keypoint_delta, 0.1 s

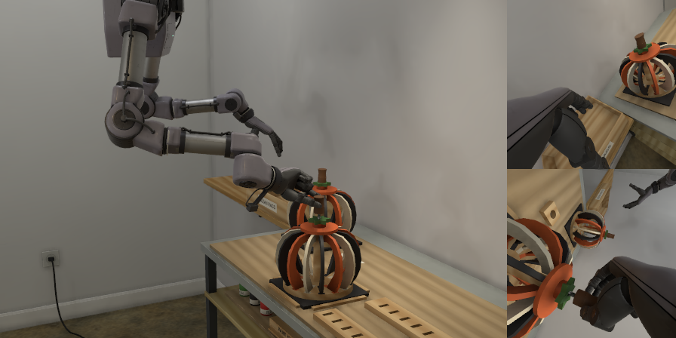R 164 443 1607, 89 43 -11, 10 4 99, 20, tips 16 29 124, 22 64 125, 5 64 125, -12 43 56, -28 40 51. L 33 438 2269, 0 100 0, -100 0 -3, 96, tips 15 12 123, 26 -105 124, 5 -106 125, -16 -106 122, -40 -102 103. Base. Camera 697, 0 21 98, 100 0 0

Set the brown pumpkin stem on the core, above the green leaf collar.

R500503501501500512499500483t503533486i499482494m500483492r500500500l500499500 L500500500 B500500500
